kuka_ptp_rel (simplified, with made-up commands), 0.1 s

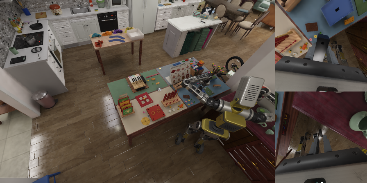R joints 105 68 -90 123 102 -99 56, 351 -269 281, 0 0 -100, 0 -100 0, 15. L joints 114 69 -99 123 104 -96 55, 350 272 282, 0 0 -100, 1 -100 0, 36. Torso joints 455. Base. Camera -823 692 1407, 56 21 -80, 38 -92 3

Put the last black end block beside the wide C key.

R: PTP_REL {A1 0.05, A2 0.04, A3 0.03, A4 0.12, A5 0.03, A6 -0.02, A7 0.08}
L: PTP_REL {A1 0.05, A2 0.10, A3 0.02, A4 0.11, A5 0.02, A6 -0.02, A7 0.02}
L: GRIP(0.1)
SET_base({forward 0.0, left 0.0, turn_left 3.73})
